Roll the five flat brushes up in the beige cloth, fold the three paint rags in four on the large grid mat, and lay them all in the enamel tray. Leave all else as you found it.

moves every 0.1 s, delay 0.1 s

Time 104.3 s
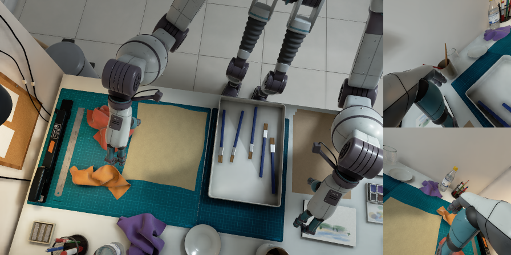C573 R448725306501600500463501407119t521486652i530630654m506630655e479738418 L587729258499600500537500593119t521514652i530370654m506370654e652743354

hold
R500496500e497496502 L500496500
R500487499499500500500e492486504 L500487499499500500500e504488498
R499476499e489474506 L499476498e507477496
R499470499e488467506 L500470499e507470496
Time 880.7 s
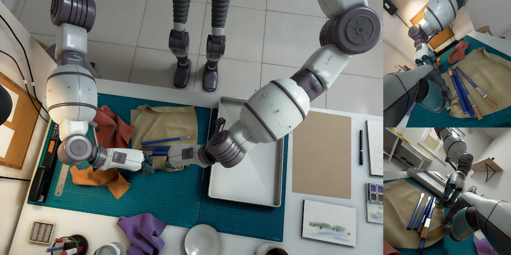C573 R458749290529595491594470486000t521552651i529570654m505567653e405690404 L488749295491599495599510504000t521448652i530434654m506435653e601661363

Lt501499500i499503500
L500500500i499502499
hold
Li500502499
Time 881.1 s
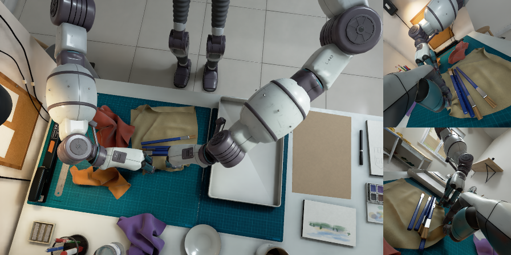C573 R458749291529595490594470486000t521552651i529570654m505567653e404691404 L488749295491599495599510504000t521449653i530434655m506436654e602660363

hold
L500499499500499500500
R499499500t501509497i500490497 L500496497501493500500t500501499i500500499m500498500
R497498500500500501500i500491497m501498499 L500493494503487499500t500502500m500497501
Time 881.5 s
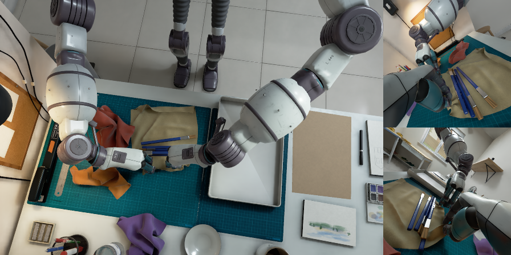C573 R458749291529595491594470486000t521552651i529570654m505567653e404691404 L488748295491599495599510505000t521448653i530434655m506436654e602660363

R496498499t501508497 L500491493504484499500t500507500i500495500m500493501
R497498499m500499500 L499491493504484499500t501504501i500498501m500496501
R498499500t501508498i500492497 L497495495503483499500t501506500i500495500m500495500e501482493
R498499500501500501500 L495498495503482499500t500502500i500498500m500498500e498482492
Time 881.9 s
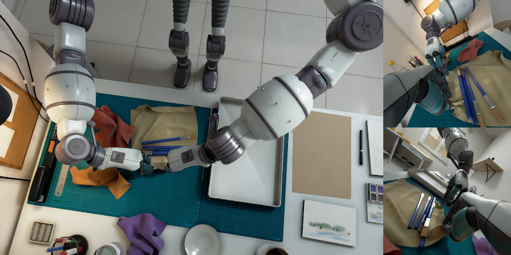C573 R457748290528595490594471486000t522551652i530569654m506567653e404690404 L488745292493600499596507528003t521454653i530430655m506431655e603655361

R498499499t501507498 L494499496503481500500t500505500i500495500m500495500e496484493
R498498499501500501500t501508497 L494499496503481500500t500502500i500498500m500498500
R498499499501500501500 L495499496502482500500t500504500i500496500m500495500
R498500500502500501500 L495501496503482500500t500501500i500499500m500499500
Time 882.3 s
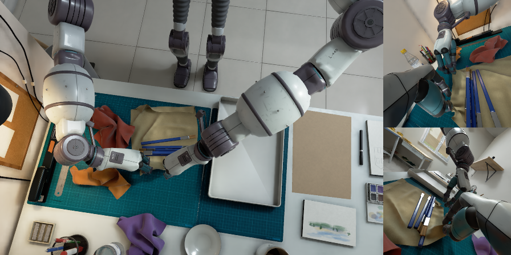C573 R456747290527596492595472485000t522551652i530569654m506567653e404689403 L486745290494600501585504552011t521458653i530426655m506426654e602649358

R499499500 L494501496503481500500t500504500i500496500m500496500
R498498499501500501500 L494500495503481499500t500502500i500498500m500499500
R498498499501500501500 L494500496502481499500t500505500i500495500m500495500e494508500
R498498499501500501500 L494499496502481500500t500502500i500499500m500498500
